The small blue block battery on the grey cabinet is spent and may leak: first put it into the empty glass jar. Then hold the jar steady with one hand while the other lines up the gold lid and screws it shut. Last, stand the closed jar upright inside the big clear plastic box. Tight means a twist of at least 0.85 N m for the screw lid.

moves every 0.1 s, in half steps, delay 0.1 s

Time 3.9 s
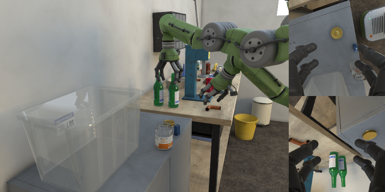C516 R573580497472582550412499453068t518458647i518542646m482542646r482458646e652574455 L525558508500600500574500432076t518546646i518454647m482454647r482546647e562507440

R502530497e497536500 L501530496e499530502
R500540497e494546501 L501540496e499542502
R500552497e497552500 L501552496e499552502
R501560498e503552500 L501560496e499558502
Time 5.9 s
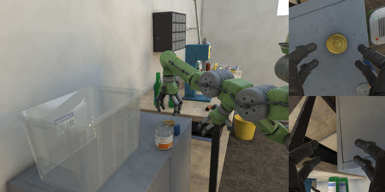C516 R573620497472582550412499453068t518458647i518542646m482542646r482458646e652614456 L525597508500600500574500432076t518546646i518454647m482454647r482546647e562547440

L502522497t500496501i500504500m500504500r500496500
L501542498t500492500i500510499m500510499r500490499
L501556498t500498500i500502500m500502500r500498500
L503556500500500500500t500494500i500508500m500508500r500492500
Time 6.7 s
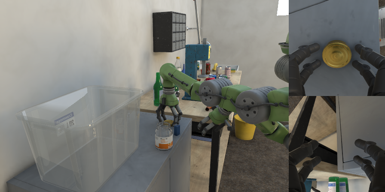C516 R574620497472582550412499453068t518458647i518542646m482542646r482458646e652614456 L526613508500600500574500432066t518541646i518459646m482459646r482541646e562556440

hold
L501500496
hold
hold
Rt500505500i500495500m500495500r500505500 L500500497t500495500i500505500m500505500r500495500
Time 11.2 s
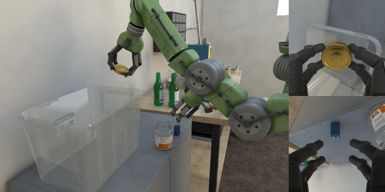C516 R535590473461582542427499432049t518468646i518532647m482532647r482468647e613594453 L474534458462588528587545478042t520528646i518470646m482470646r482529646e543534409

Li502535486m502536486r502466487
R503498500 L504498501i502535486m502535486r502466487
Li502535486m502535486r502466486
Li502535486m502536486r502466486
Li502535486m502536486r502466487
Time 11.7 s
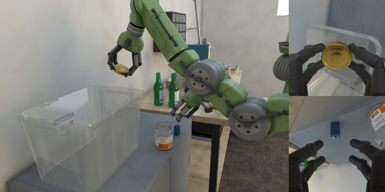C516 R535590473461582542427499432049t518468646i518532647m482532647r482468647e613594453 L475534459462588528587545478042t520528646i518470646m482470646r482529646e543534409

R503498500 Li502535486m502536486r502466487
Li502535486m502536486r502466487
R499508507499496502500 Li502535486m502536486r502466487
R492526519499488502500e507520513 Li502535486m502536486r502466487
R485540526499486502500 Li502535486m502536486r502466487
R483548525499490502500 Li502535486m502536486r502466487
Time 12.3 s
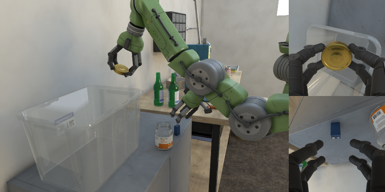C516 R534594476458582539431499428049t518468646i518532647m482532647r482468647e614598455 L475534458462588528587545478042t520528646i518470646m482470646r482529646e543534409

R482546519 Li502535486m502536486r502466487
R486538515500498500500 Li502535486m502536486r502466487
R491526508 Li502535486m502536486r502466487
Li503535486m503536486r503466487
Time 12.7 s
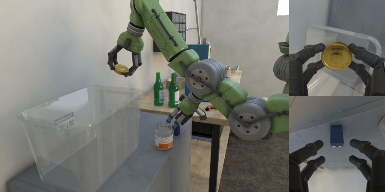C516 R530603480457582537433498426049t518468646i518532647m482532647r482468647e615602457 L475534459462588528587545478042t520528646i518470646m482470646r482529646e543534409

Li503535486m503536486r503466487
Li503535486m503536486r503466487
Li503535486m503536486r503466487
Rt500504501i500495500m500495500r500505500 Li503535486m503536486r503466487
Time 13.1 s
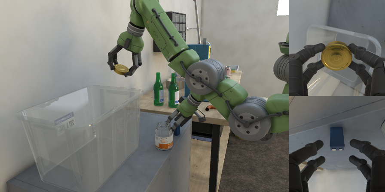C516 R530604480457582537433498426049t518468646i518532647m482532647r482468647e615603457 L475534459462588528587545478042t520528646i518470646m482470646r482529646e543534409

Li503535486m503536486r503466487
Rt500505500i500495500m500495500r500505500 Li503535486m503536486r503466487
Rt500506500i500494500m500494500r500506500 Li503535486m503536486r503466487
Rt500506500i500494500m500494500r500506500 Li503535486m503536486r503466487
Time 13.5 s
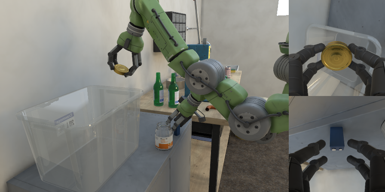C516 R530604480457582537433498426034t518475647i518525647m482525647r482475647e615603457 L475534459462588528587545478042t520528646i518470646m482470646r482529646e543534409

Rt500505500i500494500m500494500r500506500 Li503535486m503536486r503466487
Rt500506500i500494500m500494500r500506500 Li503535487m503536486r503466487
Rt500506500i500494500m500494500r500506500 Li503535487m503536486r503466487
Rt500505500i500494500m500494500r500506500 Lt498476491i503535486m503536486r503466487
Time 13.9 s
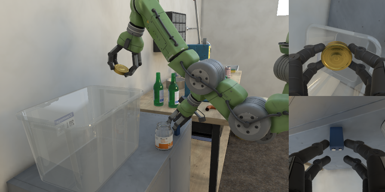C516 R530604480457582537433498426023t518481647i518520647m482518647r482482647e615603457 L475534459462588528587545478042t520528646i518470646m482470646r482529646e543534409

Rt500500499i500499500m500494500r500506500 Li503535486m503536486r503466487
Rm500494500r500506500 Li503535486m503536486r503466487
Rm500494500r500506500 Li503535486m503536486r503466487
Ri500499499m500494500r500506500 Li503535487m503536486r503466487
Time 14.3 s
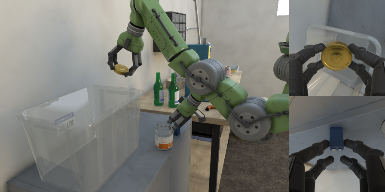C516 R530604480457582537433498426024t518480646i518520647m482512647r482488647e615603457 L475534459462588528587545478042t519528646i518470646m482470646r482529646e543534409

Rm500494499r500506499 Li503535487m503536486r503466487
Rt500500501m500494499r500506499 Li503535486m503536486r503466487
Rt500503499i500493498m500495498r500505498 Li504535486m504536486r504466487
Rt500509497i500486495m500489494r500511494 Li504535487m504536486r504466487
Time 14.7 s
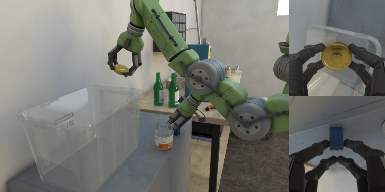C516 R530604480457582537433498426024t518480647i518519647m482507647r482493647e615603457 L475534459462588528587545478042t519528646i518470646m482470646r482529646e543534409

Rt500514494i500480492m500483490r500517490 Li504535487m504536486r504466487
R501494498i500480492m500483491r500517491 Li504535487m504536486r504466487
R501488498t500514495m500483491r500517491 Li504535486m504536486r504466487
R501486498 Li504535486m504536486r504466487
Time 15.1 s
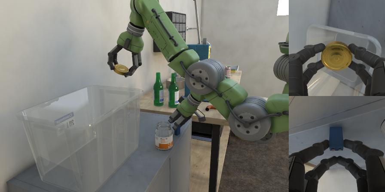C516 R530603480457582537433498426021t518481646i518518646m482505645r482495645e615602457 L475534459462588528587545478042t519528646i518470646m482470646r482529646e543534409

R503490500 Li504535487m504536486r504466487
R503496500 Li504535487m504536486r504466487
Li504535487m504536486r504466487
Li504535486m504536486r504466487
R501496498 L503496500i504535486m504536486r504466487
R501486498e497490500 L503488500i504535487m504536486r504466487e497486500
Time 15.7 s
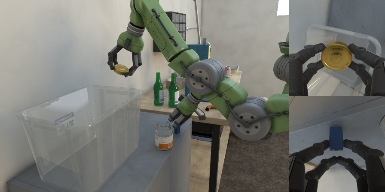C516 R530602480457582537433498426020t518481646i518518646m482505645r482495645e614601457 L475534459462588528587545478042t519528646i518470646m482470646r482529646e543533409

R503474500e497478500 L504474498i504535487m504536486r504466487e500474500
R503462500e494468501 L504460498i504535486m504536485r504466487e497462500
R503456500e494462501 L504456498i504535486m504536486r504466487e496460502
R501454498e496460499 L504456498i504535486m504536486r504466487e496458502
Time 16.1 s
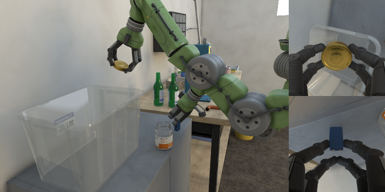C516 R530595480457582537433498426020t518481646i518518646m482505645r482495645e614595457 L475528459462588528587545478042t519528646i518470646m482470646r482529646e543526409

R501460498e497460500 L501460498i504535486m504536485r504466487e496460502
R501460498e500460500 L501460498i504535486m504536485r504466487e496460502
R503460500e500460500 L502458497i504535486m504536485r504466487e497460500
R504456498e497460500 L504458498i504535487m504536486r504466487e497458500
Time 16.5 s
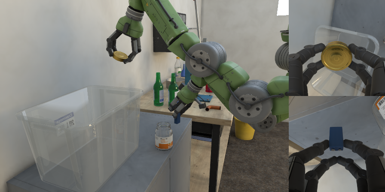C516 R529587480457582537433498426020t518481646i518518646m482505645r482495645e614586457 L475519459462588528587544478042t519528646i518470646m482470646r482529646e543517409

R504460498e497462500 L504460498i504535487m504536486r504466487e496462502
R501462498e499462502 L504462498i504535486m504536485r504466487e496464502
R503462500e499462502 L503460500i504535486m504536485r504466487e497462500
R503460500e497462500 L503462500i504535486m504536485r504466487e497462500
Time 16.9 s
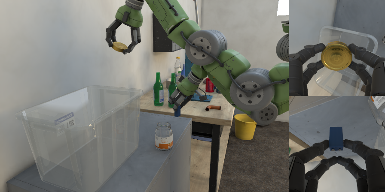C516 R530577480457582537433498426020t518481646i518518646m482505645r482495645e614578457 L475510459462588528587545478042t519528646i518470646m482470646r482529646e543509409

R501460498e497462500 L504462498i504535486m504536485r504466487e497462500
R501462498e497462500 L504462498i504535486m504536485r504466487e497462500
R503460500e497462500 L502460497i504535486m504536485r504466487e496462502
R503462500e499464502 L503462500i504535486m504536485r505466487e496464502
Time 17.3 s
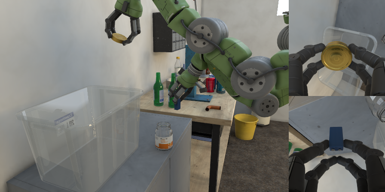C516 R530570480457582537433498426020t518481646i518518646m482505645r482495645e614570457 L475503459462588528587544478042t519528646i518470646m482470646r482529646e543501409

R501462498e497464500 L503462500i505535486m505536485r505466487e496462502
R501466498e500466500 L504466498i505535486m505536485r505466487e497466500
R503474500e504470501 L502474497i505535486m505536485r505466487e497474500
R503486500e504482501 L502486497i505535486m505536485r505466487e497486500
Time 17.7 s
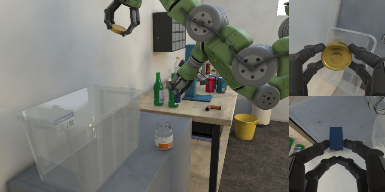C516 R530562480457582537433498426020t518481646i518518646m482505645r482495645e614563457 L475495459462588528587545478042t519528646i518470646m482470646r482529646e543494409

Li505535486m505536485r505466487e496496502
Li505535486m505536485r505466487
Li505535486m505536485r505466487
Li505535486m505536485r505466487
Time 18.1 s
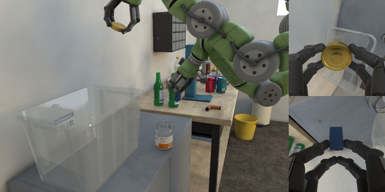C516 R530562480457582537433498426020t518481646i518518646m482505645r482495645e614562457 L474495459462588528587544478042t519528646i518470646m482470646r482529646e543494409

R502498497 Li505535486m505536485r505466487
R495502484500494500500 Li505535486m505536485r505466487
R485508468500484500500 Li505535486m505536485r505466487
R474514452498476499500 Li505535486m505536485r505466487
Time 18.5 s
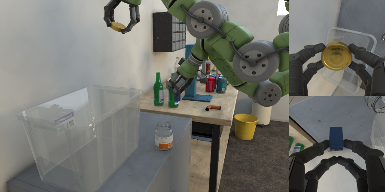C516 R528563477455582535437498422020t518481646i518518646m482505645r482495645e614562456 L475495459462588528587545478042t519528646i518470646m482470646r482529646e543494409

R469520443498472499500 Li505535486m505536485r505466487
R465522437498470499500 Li505535486m505536485r505466487
R466522436500468500500 Li505535486m505536485r505466487
R468520437500468503500 Li505535486m505536485r505466487
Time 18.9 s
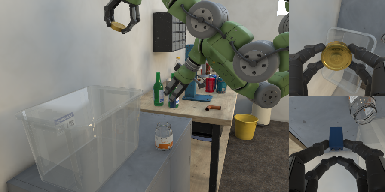C516 R521567466450583525452498412020t518481646i518518646m482505645r482495645e612564454 L474495459462588528587545478042t519528646i518470646m482470646r482529646e543494409

R470518441500470503500 Li505535486m505536485r505466487
R475516450499474502500 Li505535486m505536485r505466487
R481512460499480502500 Li505535486m505536485r505466487
R490506477500488503500 Li505535486m505536485r505466487
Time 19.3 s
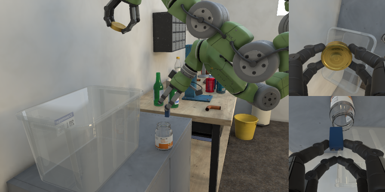C516 R514572453445582514473498404020t518481646i518518646m482505645r482495645e611565453 L475495458462588528587545478042t519528646i518470646m482470646r482529646e543494409

Li505535486m505536485r505466487
R503498500t500514494i500481493 Li505535486m505536485r505466487
Li505535486m505536485r505466487
Li505535486m505536485r505466487
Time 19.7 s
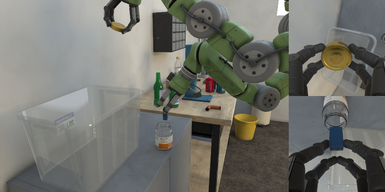C516 R513572452444582513475498403020t518481646i518518646m482505645r482495645e611565452 L475495458462588528587545478042t519528646i518470646m482470646r482529646e543494409

Li505535486m505536485r505466487
R497508500 Li505535486m505536485r505466487
R488532503 Li505535486m505536485r506466487
R486552505 Lt498476491i506535486m505536485r506466487
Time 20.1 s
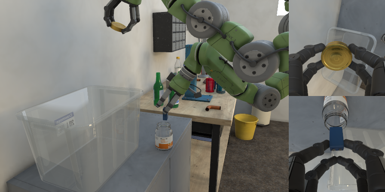C516 R512574452444582513474498403020t518482646i518518646m482505645r482495645e611566453 L475495458462588528587545478042t519528646i518470646m482470646r482529646e543494409

R492556504 L503498500i506535486m505536485r506466487
R500546500 Li506535486m506536485r506466487
R503524500 Li506535486m506536485r506466487
Li506535486m506536485r506466487
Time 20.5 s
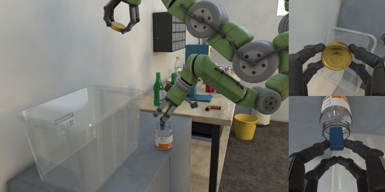C516 R510585453444582513475498403020t518482646i518518646m482505645r482495645e613569453 L474495459462588528587545478042t519528646i518470646m482470646r482529646e543494409

R503496500 Li506535486m506536485r506466487
Li506535486m506536485r506466487
Rt500508497i500488496m500490495r500510495 Li506535486m506536485r506466487
R503496500t500501499i500498499m500498499r500502499 Li506535486m506536485r506466487
R503494500t500499500i500501500m500501500r500499500 Li506535486m506536485r506466487
